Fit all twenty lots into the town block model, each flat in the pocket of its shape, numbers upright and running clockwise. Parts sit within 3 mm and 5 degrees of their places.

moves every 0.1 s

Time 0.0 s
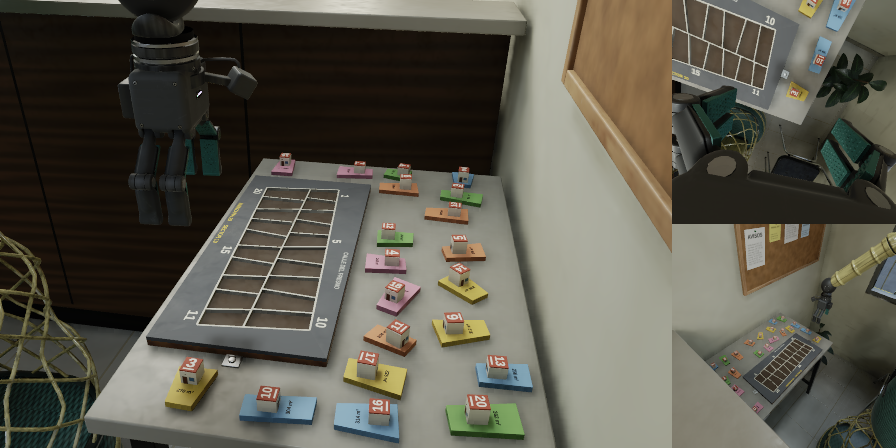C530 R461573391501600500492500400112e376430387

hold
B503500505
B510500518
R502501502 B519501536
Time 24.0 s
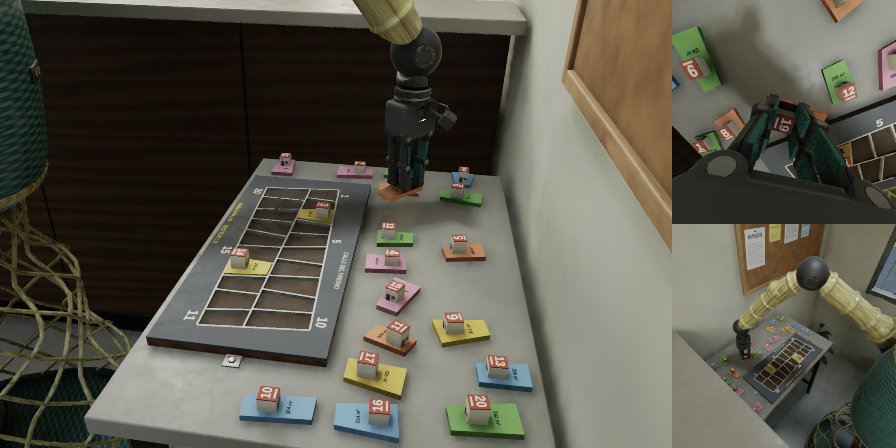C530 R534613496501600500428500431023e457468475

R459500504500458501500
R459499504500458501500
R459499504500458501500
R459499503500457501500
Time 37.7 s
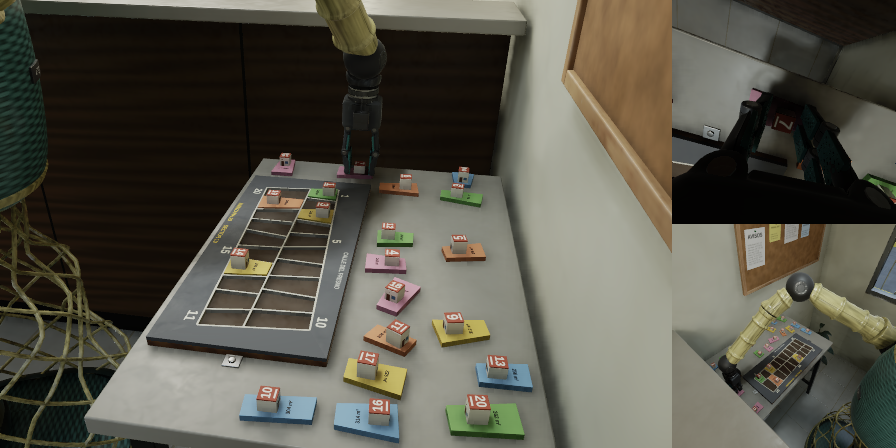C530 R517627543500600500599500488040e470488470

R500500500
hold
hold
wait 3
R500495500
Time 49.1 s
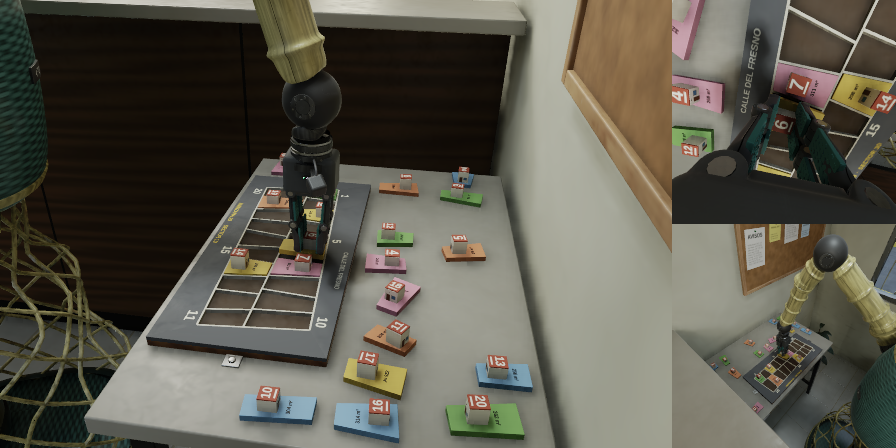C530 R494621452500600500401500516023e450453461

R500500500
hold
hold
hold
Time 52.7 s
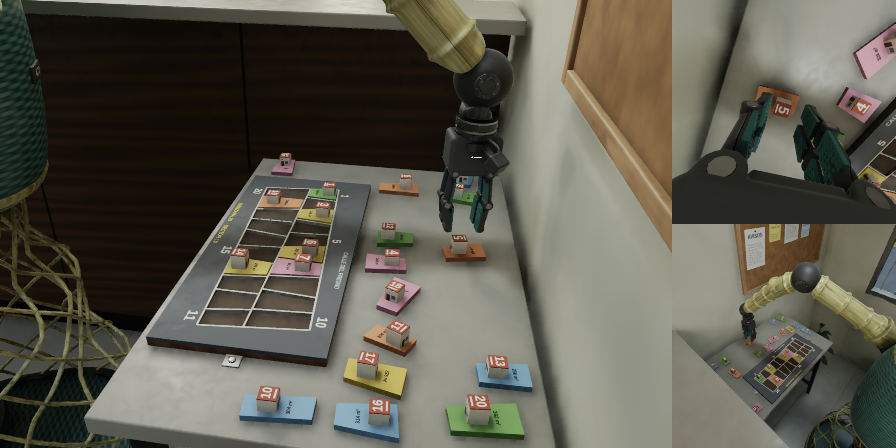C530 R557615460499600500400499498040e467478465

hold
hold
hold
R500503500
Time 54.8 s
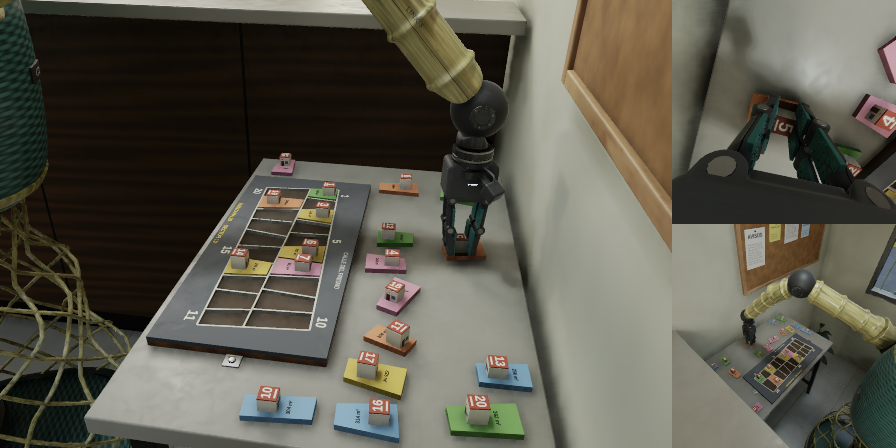C530 R557625460500600500400500498023e470486465

R494476501500492500500
R488468502500484500500
R479473502500472500500
R471483503500462501500
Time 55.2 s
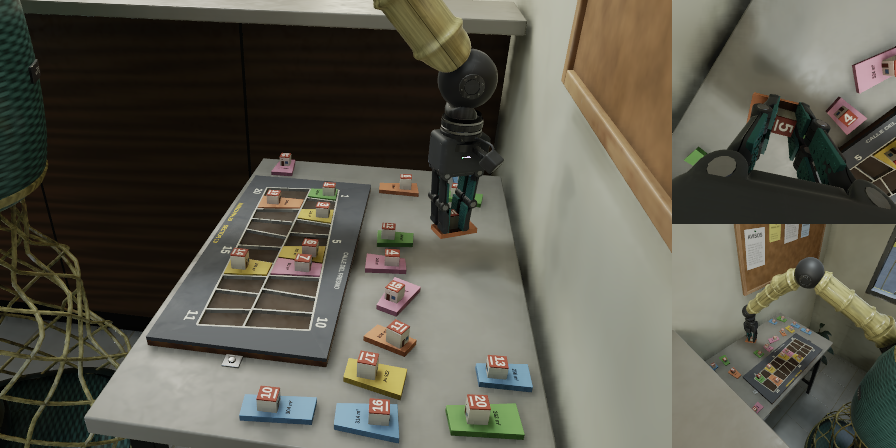C530 R550614461501600500406500466023e465474462

R468493502500458501500
R468498503501456501500e492478470
R467499503501456501500e493482468
R467499503500456501500e492484471
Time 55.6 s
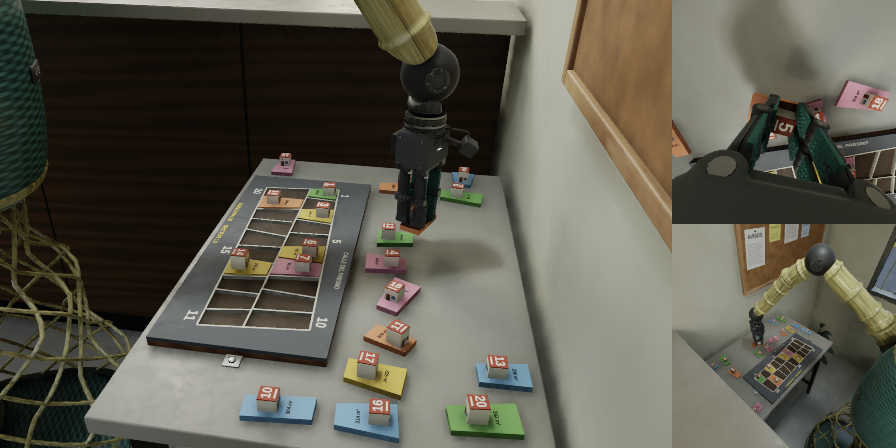C530 R535613462500600500447500415023e461464450

R467499503500456500500e493486473
R468499503501456500500e493487474
R468499503501456501500e494489474
R467500503500456501500e494491475
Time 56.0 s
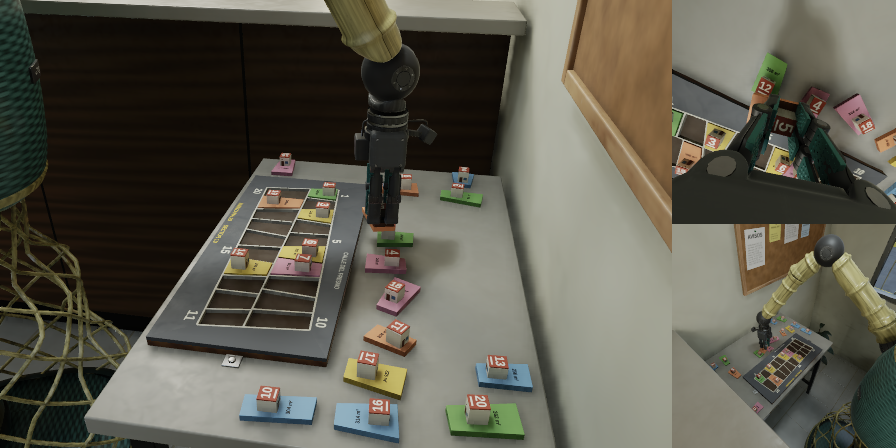C530 R521613463500600500513500401023e458458439

R468499503500456500500e494492475
R467499503500457501500
R467499503500457501500
R468500503500456500500
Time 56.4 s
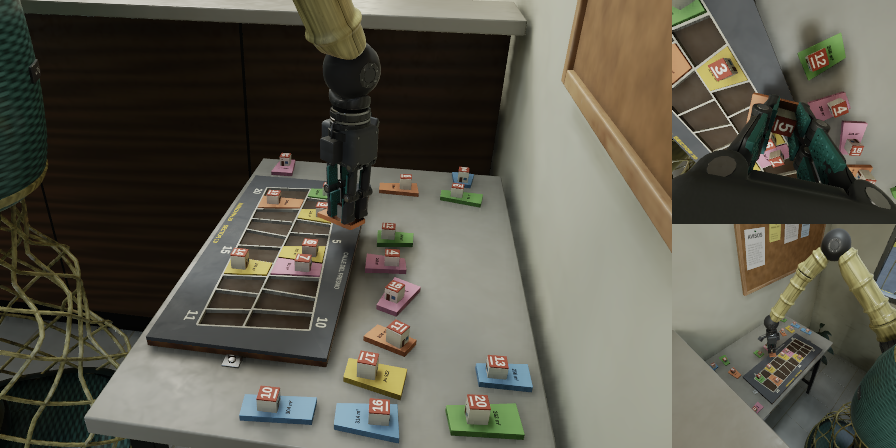C530 R507613464501600500572499431023e455455429

R468502503500457500500
R469505504501459501500
R476513503501468501500
R485519501500479501500
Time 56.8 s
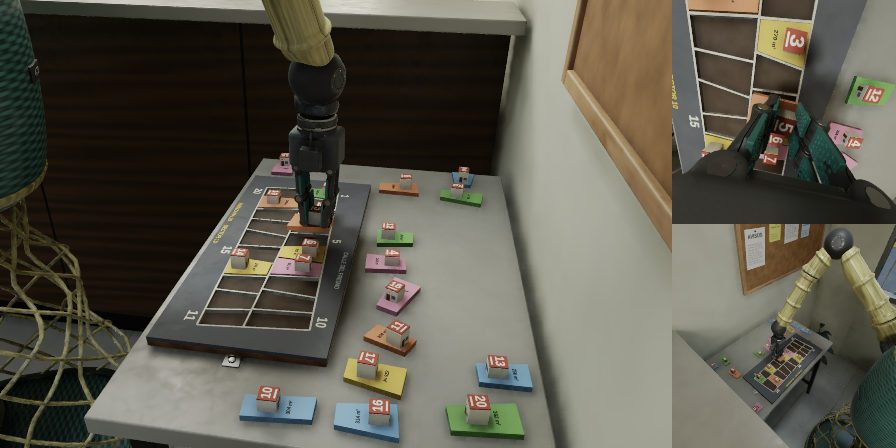C530 R495617465500600500598500479023e455455422

R492517501500490501500
R497511501500497500500
Re502503501
R500500500
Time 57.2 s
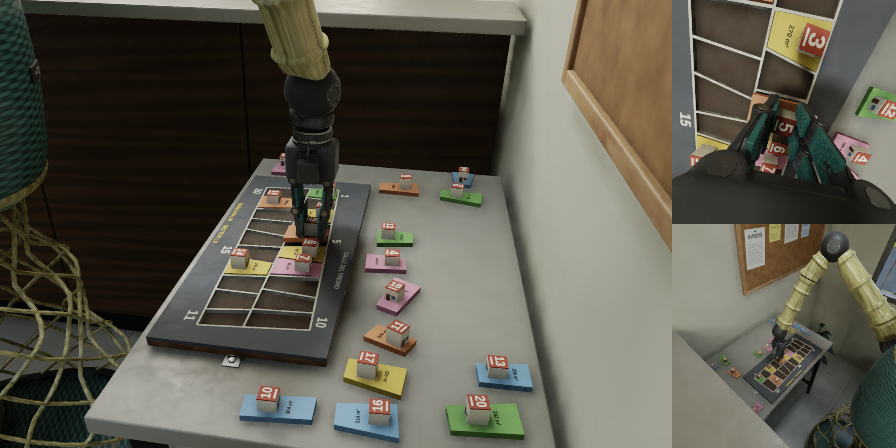C530 R493622465500600500599500485023e457458424

hold
hold
R500502500
R500504500
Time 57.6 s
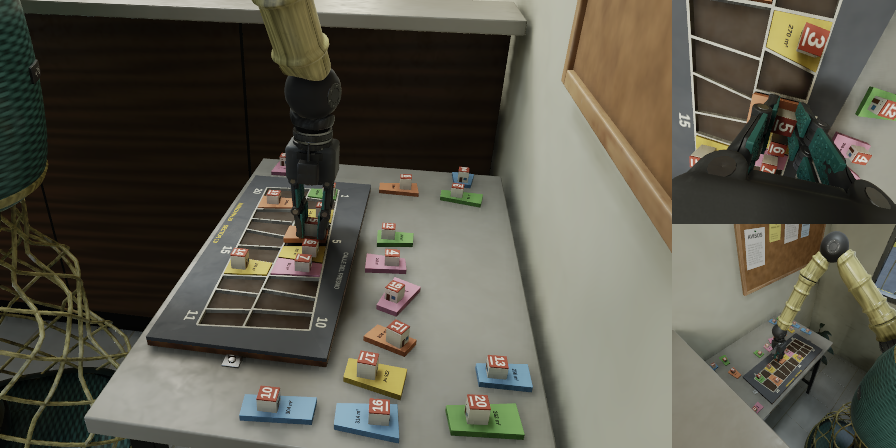C530 R494622465500600500599500484023e457458424

R500506500
R500507500
R500506500
R500504500
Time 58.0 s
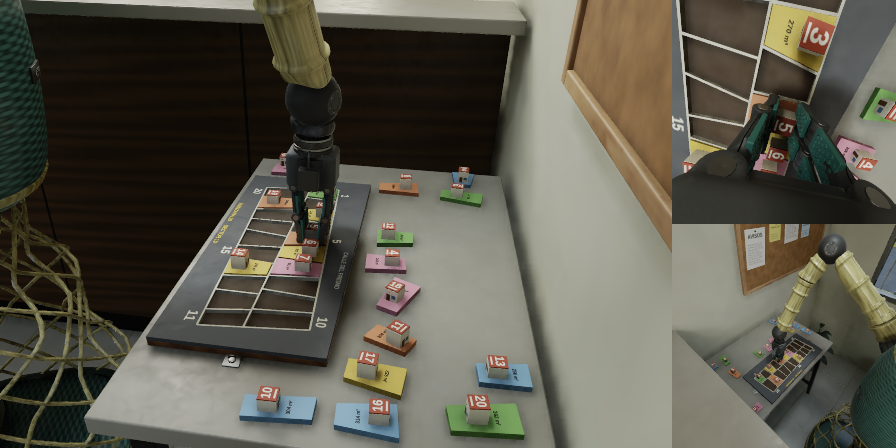C530 R494625465500600500599500484023e459460425

hold
hold
R500502500500500500517
hold
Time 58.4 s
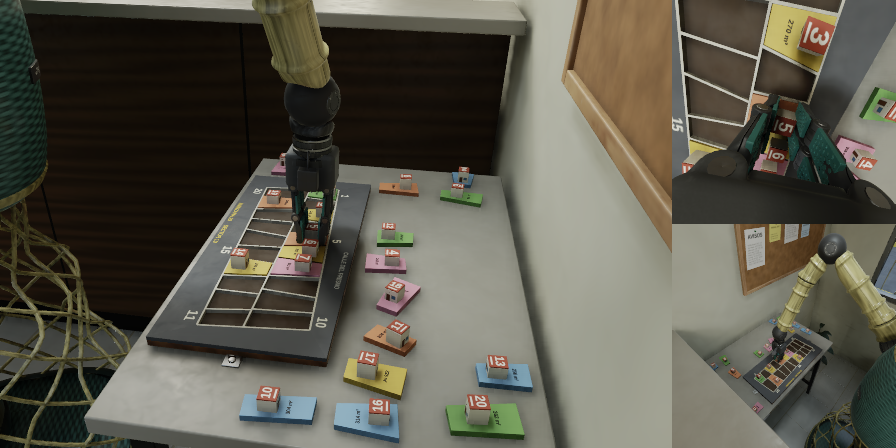C530 R494625465501600500599499484024e459460426

hold
hold
hold
hold
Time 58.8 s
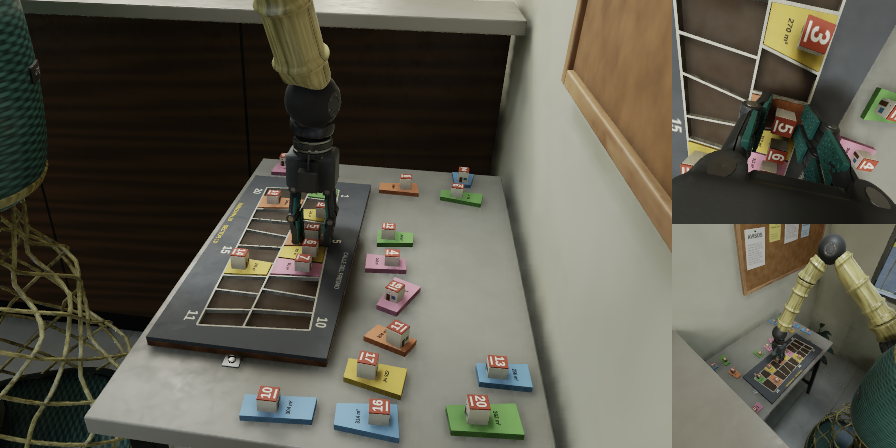C530 R494625465500600500599500484040e459460426

R500494501
R500486501
R500476500
R503471498
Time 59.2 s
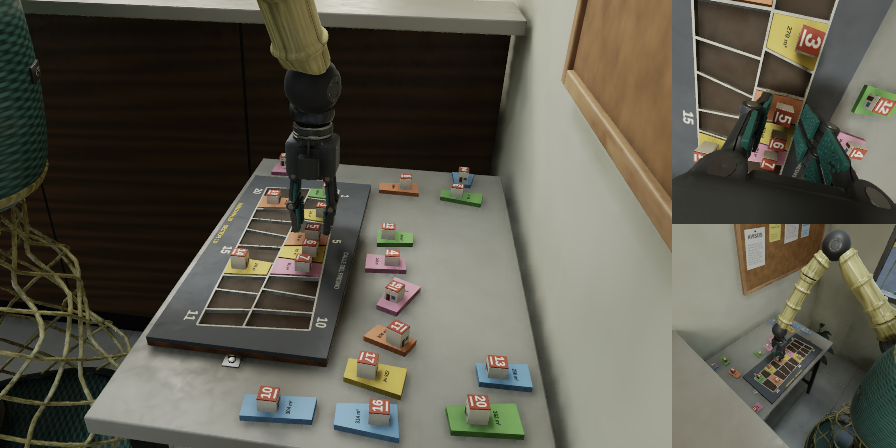C530 R494618465501600500599499484040e456457423

R515477494500499500500
R529489488500498501500
R543498482500497501500
R551502478500497500500e513526468
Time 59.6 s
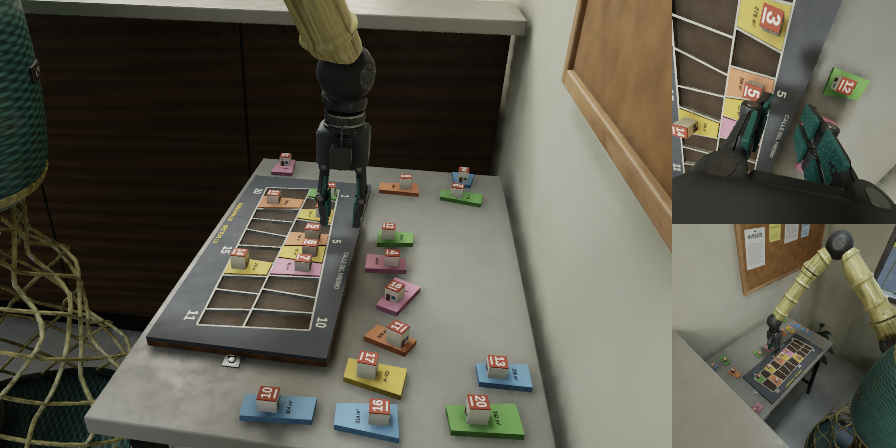C530 R506613460500600500599500487040e456459411

R551503478500497500500
R547503480500497499500
R534503486500498499500
R518502493
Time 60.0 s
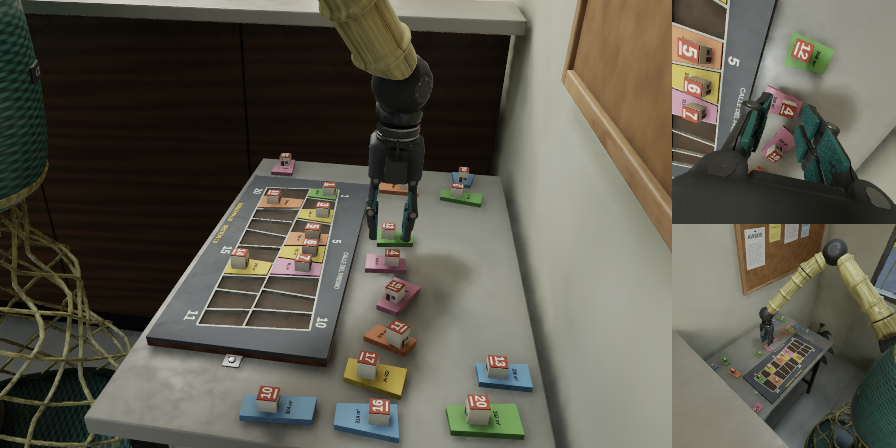C530 R526615451499600500600501491040e461469401

R507500498
hold
hold
hold
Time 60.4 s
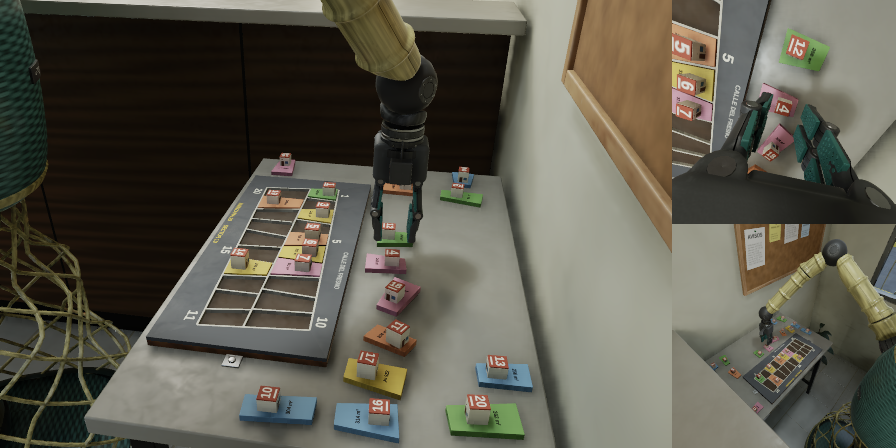C530 R527614451500600500600500491040e462470401

R500503500
R499506500
R499513500500501500500
R499519501
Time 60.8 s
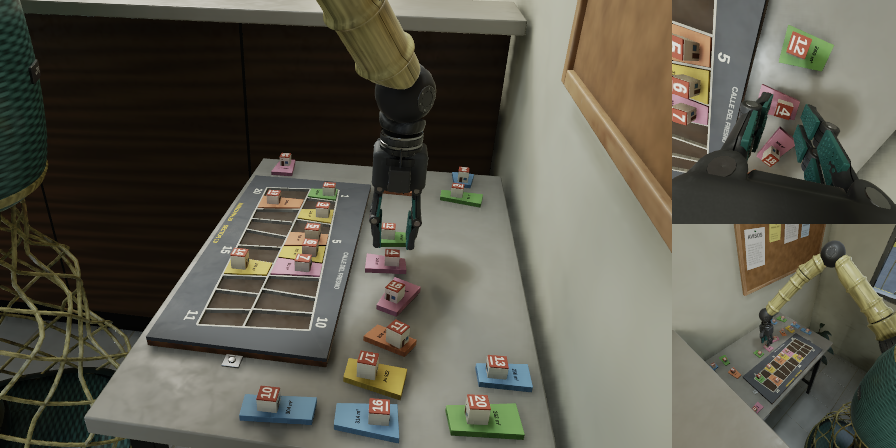C530 R527619451500600500600500490040e463472402

R500522500
R500521500
R499514500
R499507500
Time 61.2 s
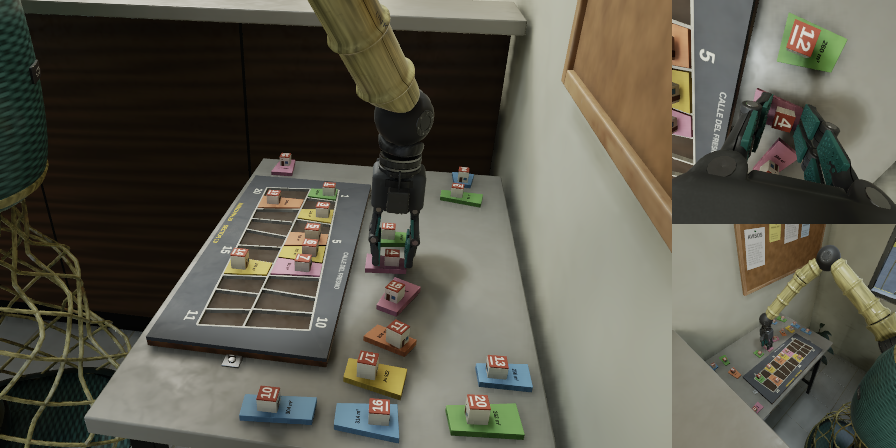C530 R527627451500600500600500490040e466477405

R499503501
hold
hold
R500499500500500500460
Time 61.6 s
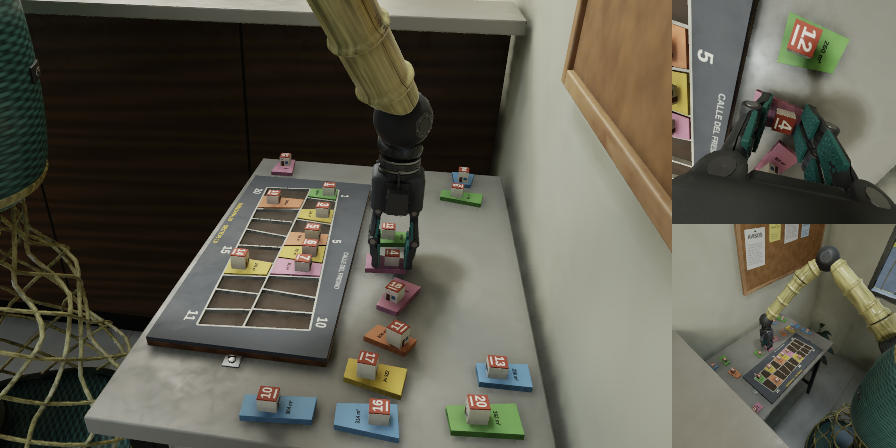C530 R527627451500600500600500490040e467477405

hold
hold
hold
hold
hold
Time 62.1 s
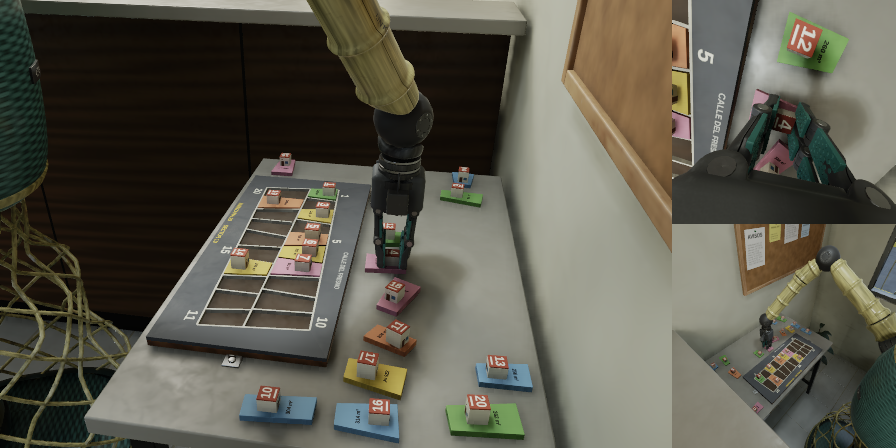C530 R527627451500600500600500490023e467477405

R500494500
R498487502
R491476507e489482498
R482469515500501500500e485475502
